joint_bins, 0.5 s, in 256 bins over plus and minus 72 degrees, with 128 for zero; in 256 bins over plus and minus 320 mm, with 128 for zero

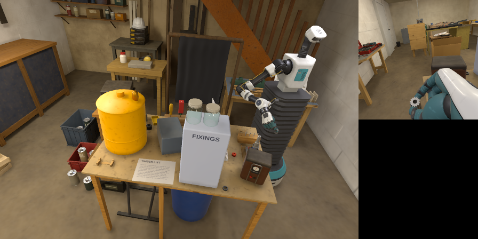R joints -9 48 116 24 -35 78, 505 -355 226, 54 52 -66, 80 -56 20, 4, tips 15 34 124, 15 61 125, 6 45 62, -10 43 56, -22 42 51. Torso joints 408. Base. Camera 1528 -1156 1038, -81 9 -57, 8 100 5

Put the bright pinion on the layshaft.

127 115 127 89 104 160 0 128 128 128 128 128 128 128 128 128 128 128 128 128 128 128 128 128 128 128
